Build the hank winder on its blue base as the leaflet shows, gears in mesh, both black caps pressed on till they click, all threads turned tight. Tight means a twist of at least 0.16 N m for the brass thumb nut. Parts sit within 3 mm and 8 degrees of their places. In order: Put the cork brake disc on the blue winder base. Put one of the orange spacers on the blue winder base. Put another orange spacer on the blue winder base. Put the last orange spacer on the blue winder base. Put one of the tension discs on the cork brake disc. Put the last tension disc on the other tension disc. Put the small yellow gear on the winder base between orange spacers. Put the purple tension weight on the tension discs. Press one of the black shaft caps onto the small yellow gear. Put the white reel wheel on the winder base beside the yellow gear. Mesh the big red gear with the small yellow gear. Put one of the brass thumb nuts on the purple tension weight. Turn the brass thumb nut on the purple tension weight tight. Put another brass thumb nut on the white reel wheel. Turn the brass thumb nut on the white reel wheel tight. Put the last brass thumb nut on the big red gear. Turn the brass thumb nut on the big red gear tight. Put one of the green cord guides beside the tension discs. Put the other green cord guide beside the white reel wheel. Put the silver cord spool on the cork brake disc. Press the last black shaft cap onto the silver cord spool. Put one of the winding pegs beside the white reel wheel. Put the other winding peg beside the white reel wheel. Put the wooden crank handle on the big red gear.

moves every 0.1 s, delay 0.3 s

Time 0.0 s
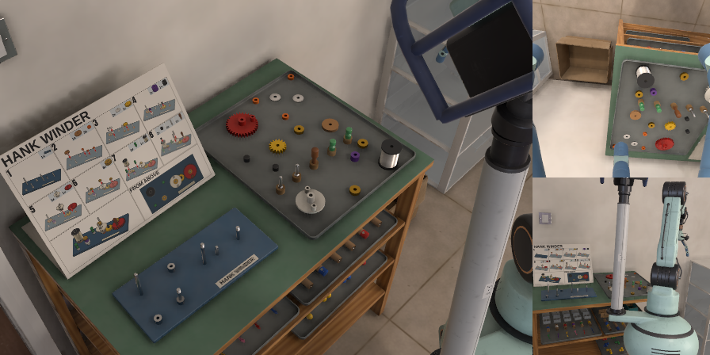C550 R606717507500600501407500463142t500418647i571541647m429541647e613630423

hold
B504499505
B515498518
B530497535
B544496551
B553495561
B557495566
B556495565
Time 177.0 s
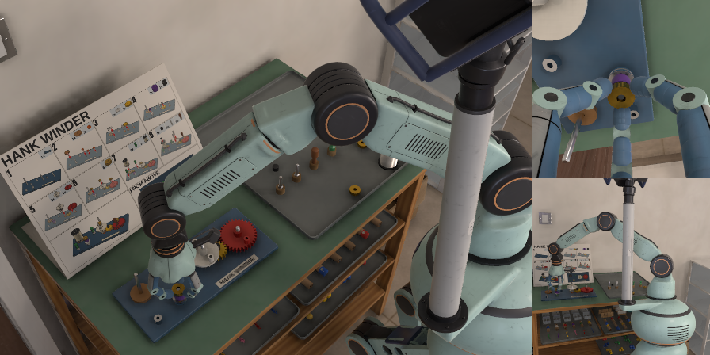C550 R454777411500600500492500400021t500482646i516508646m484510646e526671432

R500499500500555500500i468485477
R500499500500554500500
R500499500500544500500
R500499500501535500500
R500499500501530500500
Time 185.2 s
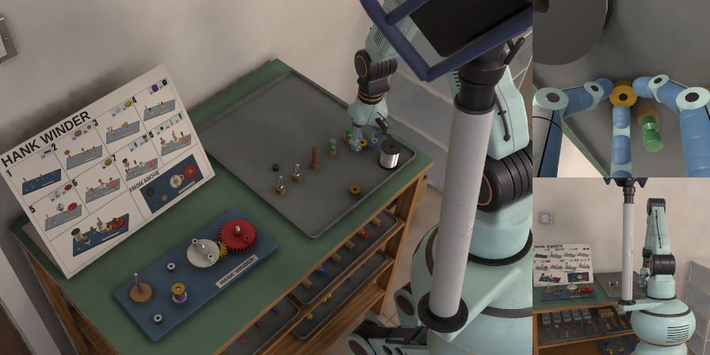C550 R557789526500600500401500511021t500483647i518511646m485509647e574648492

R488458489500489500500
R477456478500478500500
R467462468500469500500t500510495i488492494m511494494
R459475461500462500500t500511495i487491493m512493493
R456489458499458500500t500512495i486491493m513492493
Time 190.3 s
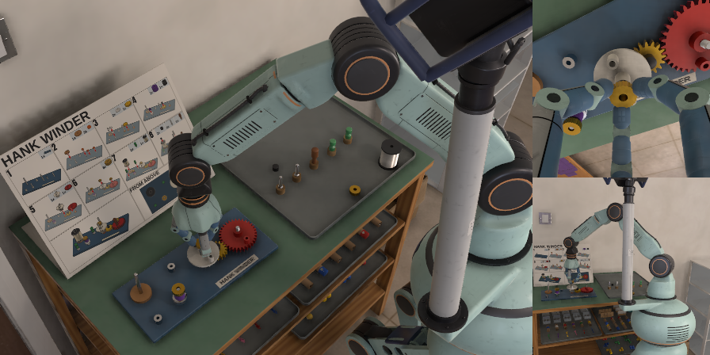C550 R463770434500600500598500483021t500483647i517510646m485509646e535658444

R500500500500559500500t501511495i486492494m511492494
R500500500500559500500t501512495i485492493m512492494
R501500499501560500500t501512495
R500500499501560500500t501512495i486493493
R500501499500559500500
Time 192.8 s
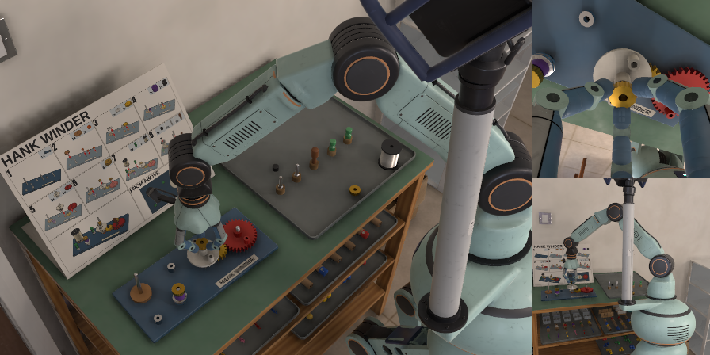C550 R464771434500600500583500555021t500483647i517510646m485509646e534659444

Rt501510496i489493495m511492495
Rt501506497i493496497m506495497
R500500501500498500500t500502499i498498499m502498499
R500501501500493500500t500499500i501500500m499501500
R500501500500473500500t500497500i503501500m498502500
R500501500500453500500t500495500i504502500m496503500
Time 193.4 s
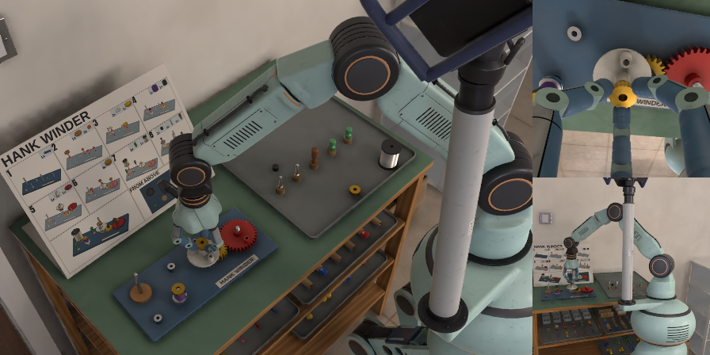C550 R464771434500600500593500537021t500483647i517510646m485509646e535658444

R500500500500443500500t500494500i505503500m496503500
R500500500500441500500i502502500
R500500500499440500500t500498500i500501500m498500500
R500500500499440499500i499499500
R499500500500440500500i499499500
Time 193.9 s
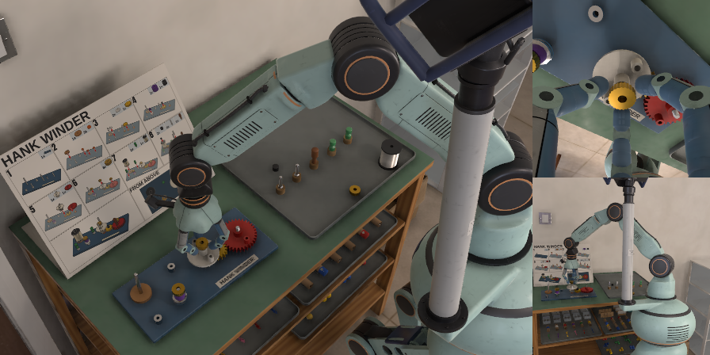C550 R464771434500600500555500584031t500477647i521512646m480512647e535658444

R500500500500440500500
R500500500500440500500
R500500500499440500500
R500500500499440499500
R500500500500440500500
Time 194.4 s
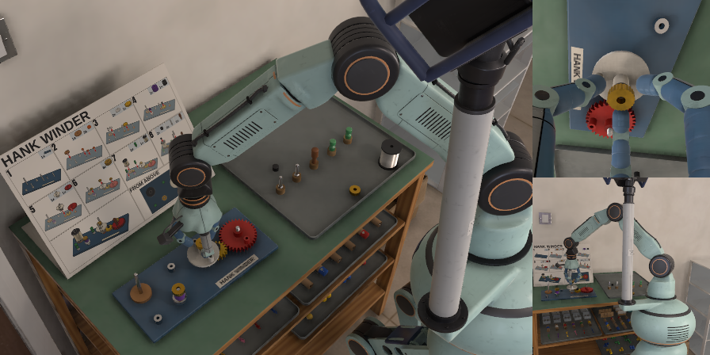C550 R464771434500600500450500586034t500475647i521512646m479512647e535658444

R500500500500440500500
R500500500500440500500
R500500500500440500500
R500500500500441499500
R500500500500440499500
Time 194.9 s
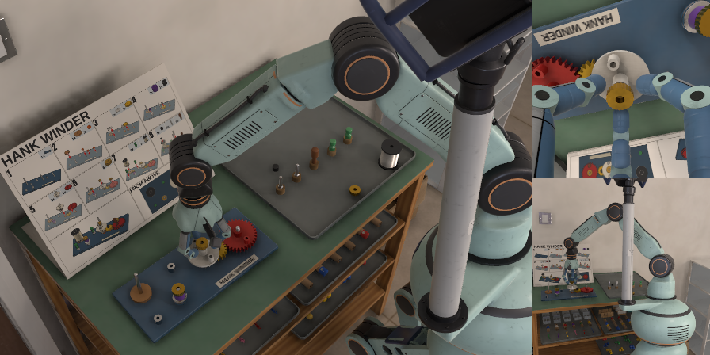C550 R464771434500600500400500492033t500475647i521512646m479512647e535658444

R500500500499440500500
R500500500499441500500
R500500500500441500500
R500500500500440500500
R500500500500440500500
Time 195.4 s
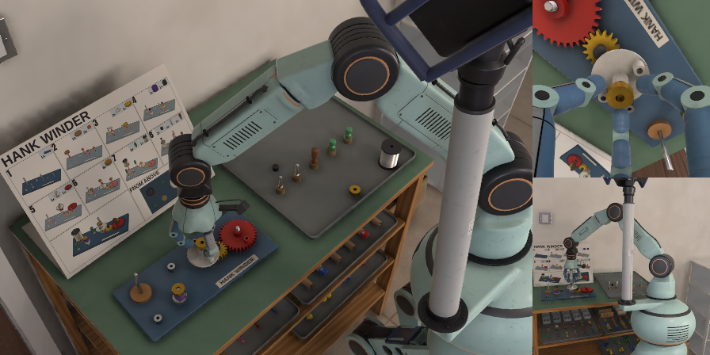C550 R464771434500600500464500407033t500475647i521512646m479512647e534658444

R500500500500441500500
R500500500500441500500
R500500500499440500500
R500500500499445500500
R500500500500464500500
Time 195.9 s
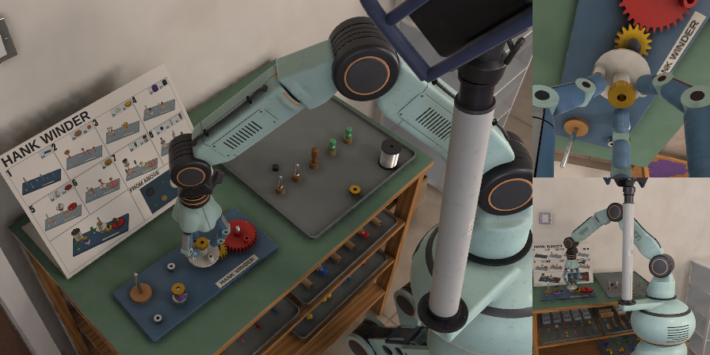C550 R464771434500600500567500426033t500475647i521512646m479512647e534658444

hold
R500500500500498500500
hold
hold
R500500500500502500500t500506500i496498500m505498500
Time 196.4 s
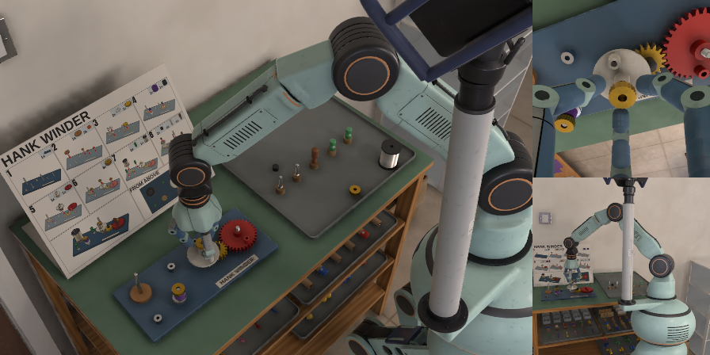C550 R464771434500600500600500493033t500475647i521512646m479512647e534658444

R500500500500504500500
R500500500500505500500t500506500i496498500m505498500
R500500500500510500500t500506500i496498500m505497500
R500500500500529500500t500501500i499500500m505497500
R500500500500548500500t500503498i496498498m503498498
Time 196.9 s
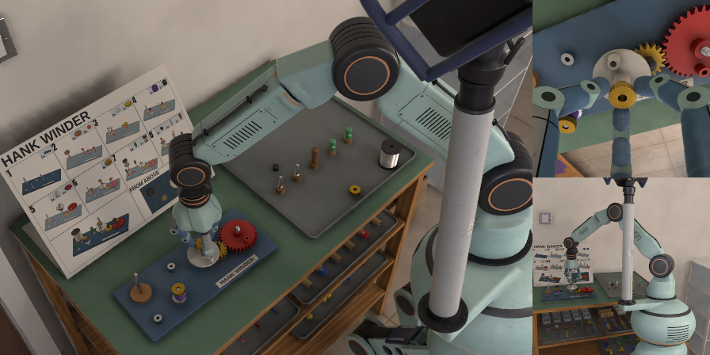C550 R464771434500600500600500490027t500479647i519511647m482511647e534658444

R500500500501557500500t500507496i491495495m508495495
R500500500501559500500t500512494i486493493m512492492
R500500500500560500500t500512495i485493493m513491493
R501500500500560500500m512492493
R501500500500559500500t500512495
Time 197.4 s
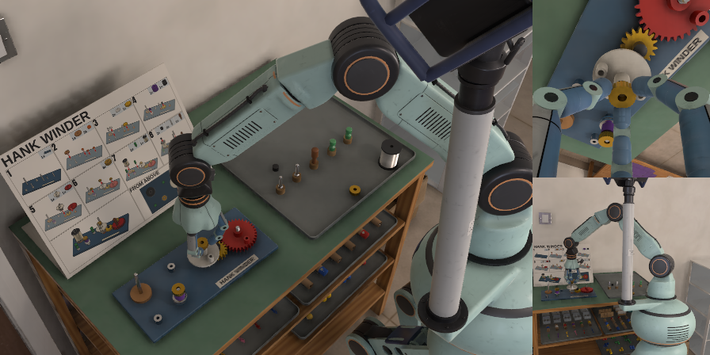C550 R464771434500600500567500426022t500482647i518509646m485510646e534658444

R500500499500560500500i487493494
R500499499500559500500
R500499499501560500500
R500500499501559500500
R500500499500559500500
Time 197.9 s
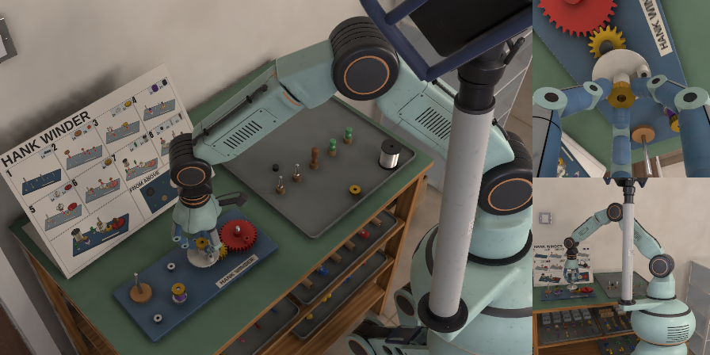C550 R464771434500600500474500403021t500482647i517509646m485509646e534658444

R500500499500560500500
R500500499500559500500
R499499499500559501500
R499499499500559501500
R499500499500560500500
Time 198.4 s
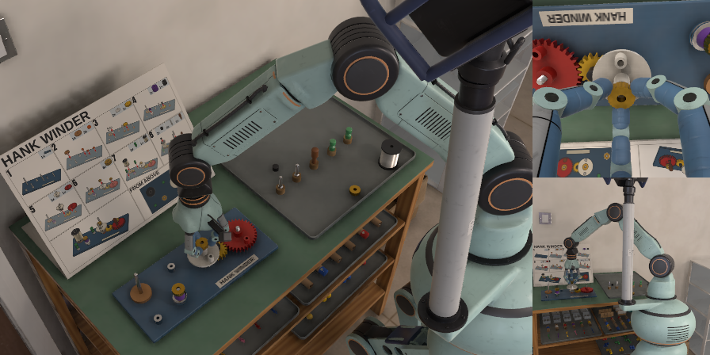C550 R464771434500600500402500481021t500482647i516509646m484509646e534659444

R499500499500560500500
R499500499501560500500
R499499499501559500500
R499500500500559501500
R499500500500559501500
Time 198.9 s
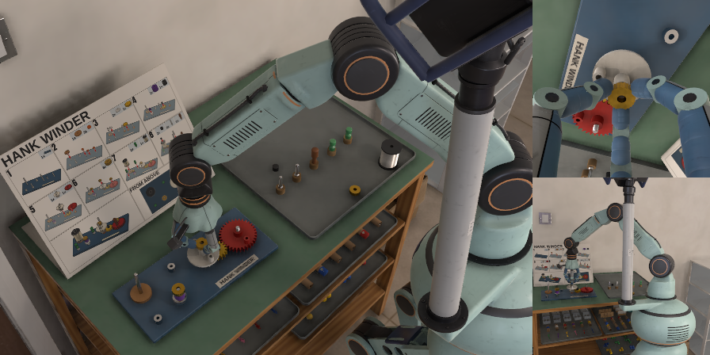C550 R464771434500600500448500585021t500482647i516510646m484509646e534659444

R499499500501560500500
R499500500501559500500
R499500500500559500500i489491494
R500499500500556500500
R500500500501536500500
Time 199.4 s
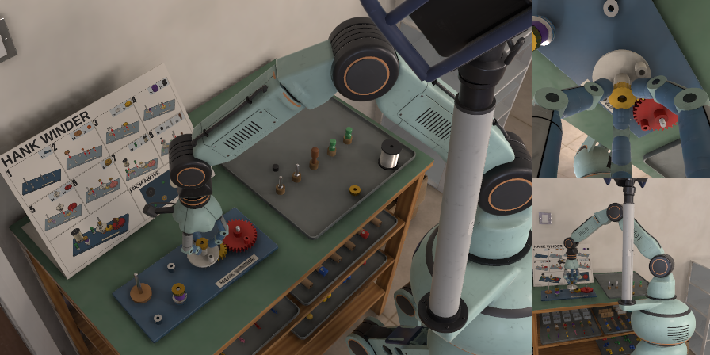C550 R464771434500600500553500585021t500483647i516510646m484509646e534659444

hold
hold
Ri487492493m513491493
Rt500508496i490494495m510493495
R500499500500499500500t500503499i497498499m503498499
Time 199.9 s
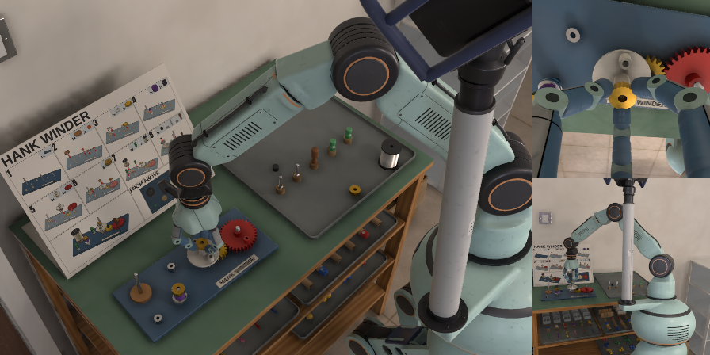C550 R464771434500600500593500536021t500483647i517509646m485510646e534659444

R500499500500493500500t500499500i501500500m499501500
R500500500499473500500t500497500i503501500m497502500
R500500500499452500500t500495500i504502500m496503500
R500500500500442500500t500494500i504502500m495503500
R500500500500441500500t500496500i502501500m497501500
R500500500499440500500
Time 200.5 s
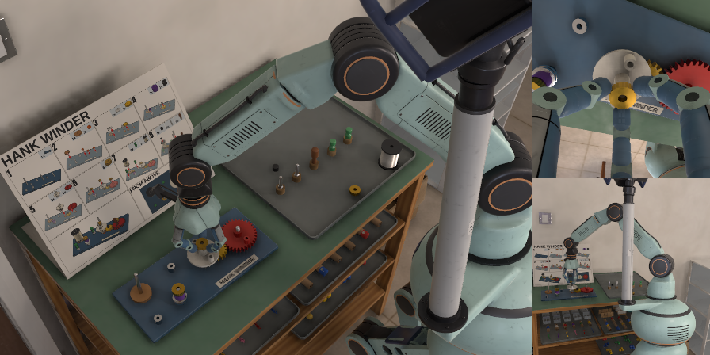C550 R464771434500600500580500561026t500480647i519511647m482511647e534659444

R500500500499441500500
R500500500500440500500
R500500500500441500500
R500500500500441500500
R500500501500440499500
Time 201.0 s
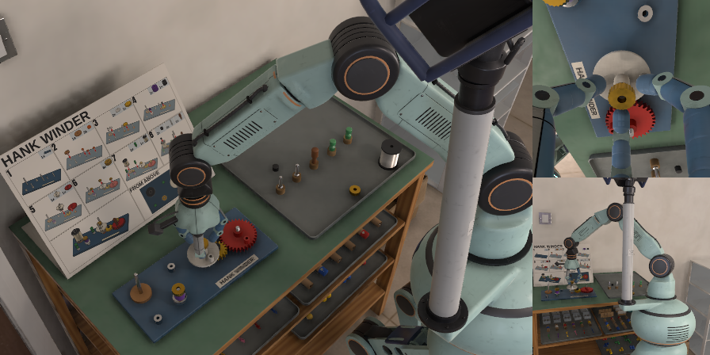C550 R464771434500600500481500598034t500475647i522512647m479512647e535658444

R500500500500439499500
R500500500499440500500
R500500500499441500500
R500500500500440500500
R500501500500440500500
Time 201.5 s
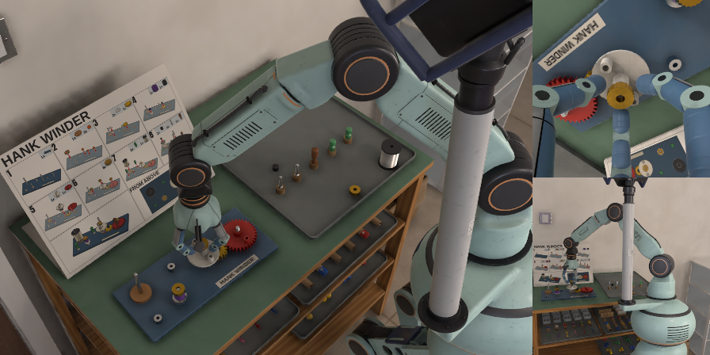C550 R464771434500600500404500526034t500475647i522512647m479512647e534659444

R500500500500440500500
R500500500500441499500
R500500500500441499500
R500500500499440500500
R500500500499440500500
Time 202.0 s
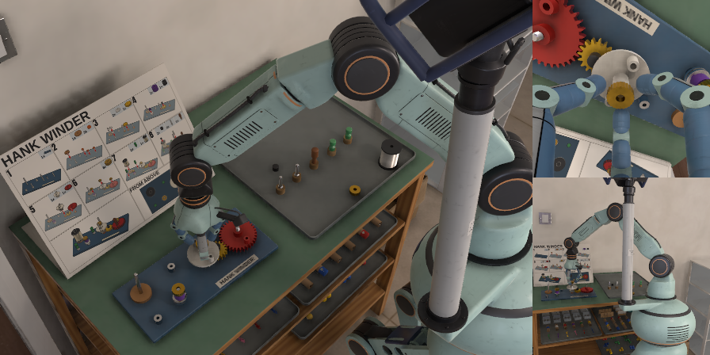C550 R464771434500600500434500425034t500475647i522512647m479512647e535658444

R500500500500440500500
R500500500500440500500
R500500500500440500500
R500500500500441500500
R500500500499440500500
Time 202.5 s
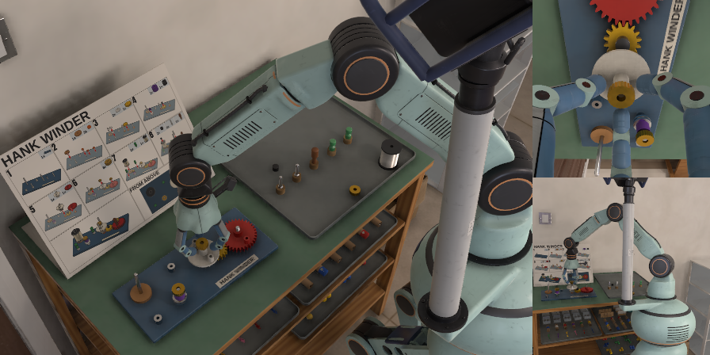C550 R464771434500600500528500404034t500475647i522512647m479512647e534659444

R500500500499445500500
R500500500500465500500
hold
R500500500500498500500
hold
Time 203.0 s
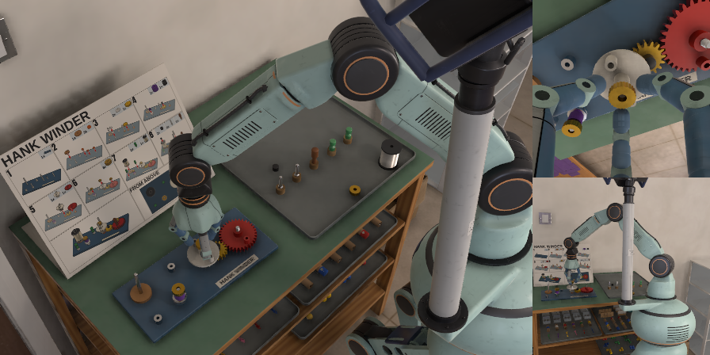C550 R464771434500600500598500481034t500475647i522512647m479512647e534659444

hold
R500500500500502500500t500506500i495498500m504497500
R500500500500504500500
R500500500500505500500t500506500i495498500m504498500
R500500500500510500500t500506500i495497500m505498500
R500500500500528500500t500501500i499500500m505498500
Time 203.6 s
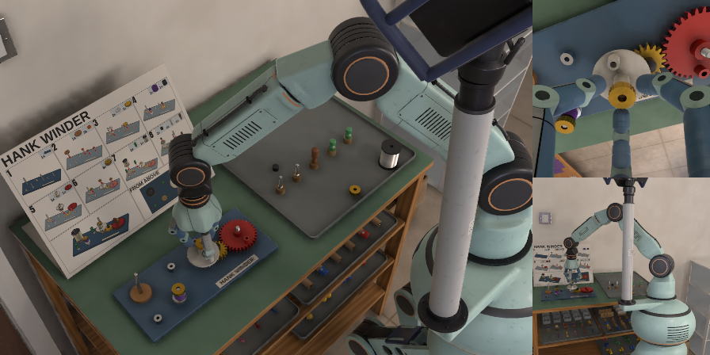C550 R464771434500600500600500491032t500476647i521512647m479512647e534659444

R500500500500548500500t500502499i497499499m501499499
R500501500501558500500t500506497i491496496m506496497
R500501500501560500500t500511495i486493493m510493494
R500500499500559500500t500513494i484492491m513491492
R500500499500559500500m512492493
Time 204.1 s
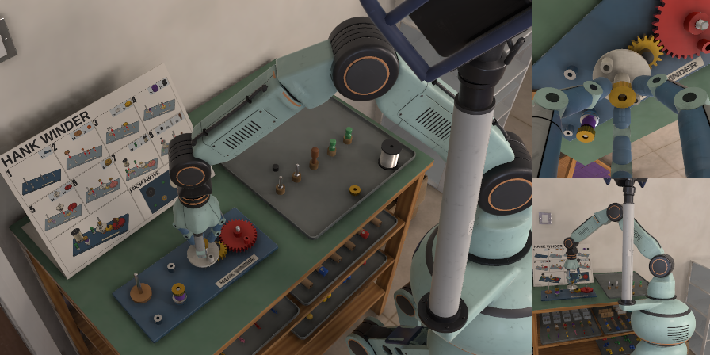C550 R464771434500600500587500451023t500481648i518510648m484510647e534659444

R500500499500558500500i485492492
R500500499501559500500
R500499499501559500500i486493493
R500499499500559500500
R500500499500559501500
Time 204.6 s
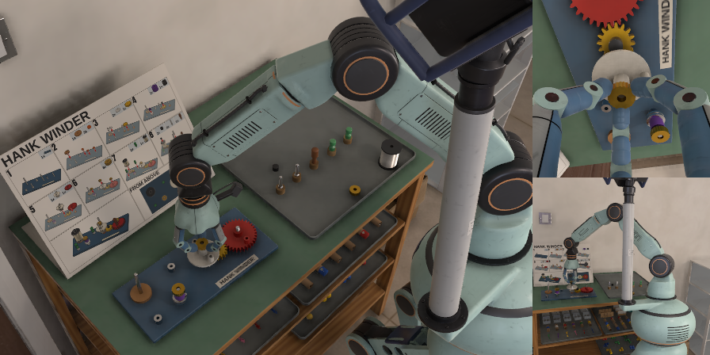C550 R464771434500600500495500400021t500482647i516509646m484509646e534659444

R500500499500559500500
R499499499500560500500
R499500499500559500500
R499499499501559501500
R499499499501560501500
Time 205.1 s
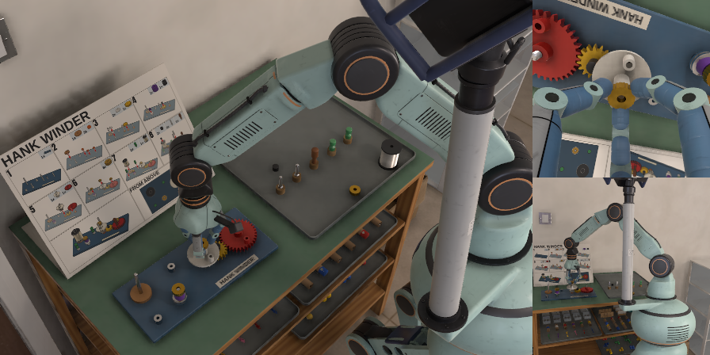C550 R464771434500600500408500460021t500482647i516509646m484509646e534659444

R499500499500559500500i488491493m514494493
R499500500500559500500
R499499500500560501500
R499499500501560501500
R499500500500559500500
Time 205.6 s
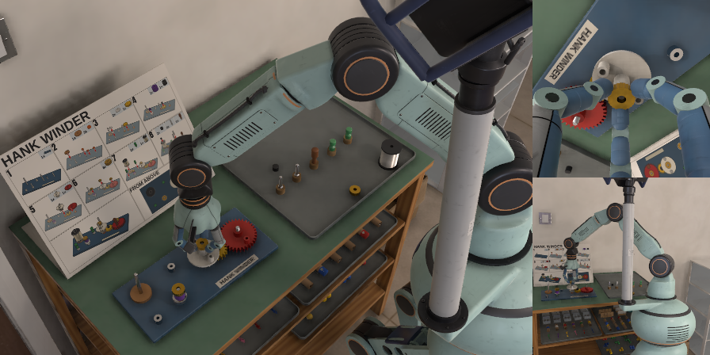C550 R464771434500600500423500564021t500482647i516510646m483509646e534659444

R499500500500559500500
R499499500501559500500i487492493m513491493
R500499500501559500500
R500500500501560501500
R500500500500556501500
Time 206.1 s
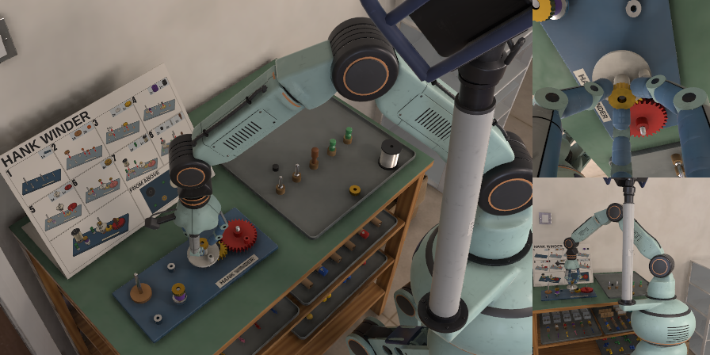C550 R464771434500600500522500597021t500483647i516509646m484510646e534659444

R500499500500535500500
hold
Rt500510496i489493495m511493495
R500499500500500500500t500508497i491494496m509494496
Rt500506497i493495497m507496497
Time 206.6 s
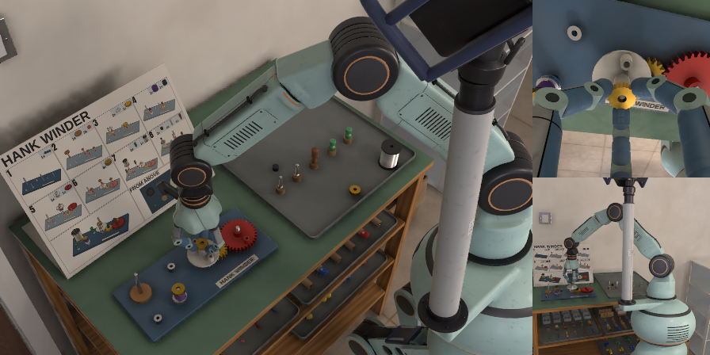C550 R464771434499600500591501540021t500483647i516509646m484509646e534659444

R500500500500498500500t500502499i497498499m502498499
R500500500500493500500t500499500i501500500m499500500
R500500500500473500500t500497500i502501500m497501500
R500500500500452500500t500495500i504502500m496503500
R500500500500443500500t500494499i504502499m496503499
R500500500499441500500t500496500m497502500
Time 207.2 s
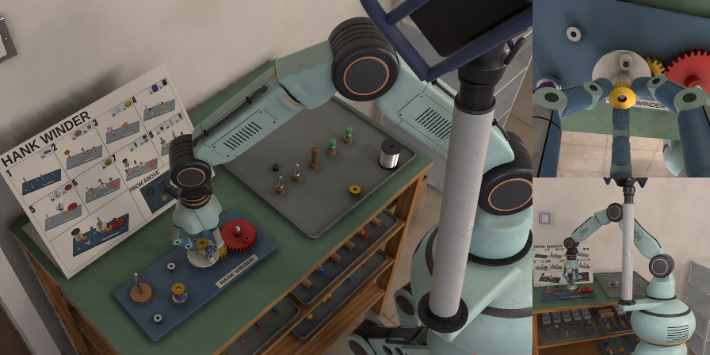C550 R464771434500600500592500540023t500481647i517510647m483509647e534659444

R500500500499440500500i501501500m499501500
R500500500500440500500
R500500500500440500500
R500500500500439500500
R500500500500440500500
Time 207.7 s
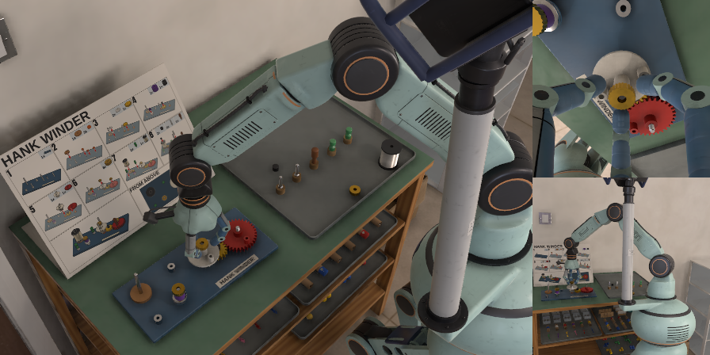C550 R464771434500600500515500599034t500475647i521512646m478512646e534659444

R500500500500441499500
R500500500500441499500
R500500500499441500500
R500500500499440500500
R500500500500440500500
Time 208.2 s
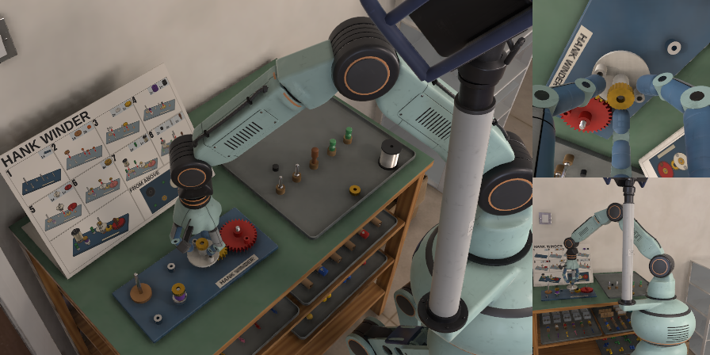C550 R464771434500600500417500556034t500475647i521513647m478512646e534659444

R500500500500440500500
R500500500500440499500
R500500500500440499500
R500500500499440500500
R500500500499441500500
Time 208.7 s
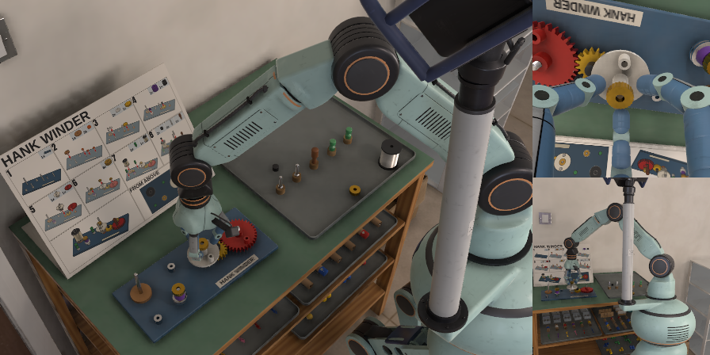C550 R464771434500600500413500451034t500475647i521513647m479512646e534658444

R500500500500441500500
R500500500500440500500
R500500500500440500500
R500500500500440500500
R500500500499440500500
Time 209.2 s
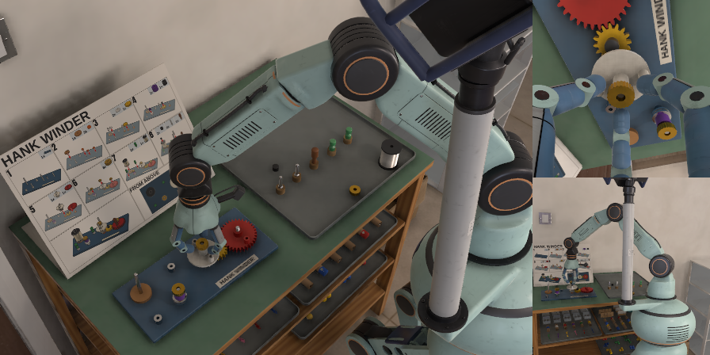C550 R464771434500600500506500400034t500475647i521513647m479512646e534659444

R500500500499440500500
R500500500500445500500
R500500500500465500500
R500500500500488500500
R500500500500498500500
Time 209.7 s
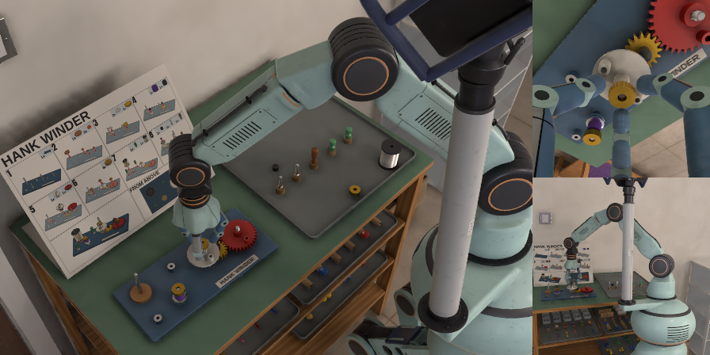C550 R464771434500600500592500461034t500475647i521513647m479512646e534659444

hold
Rt500506500i495497500m504498500
R500500500500502500500
R500500500500504500500t500506500i495497500
R500500500500505500500t500506499m504498500
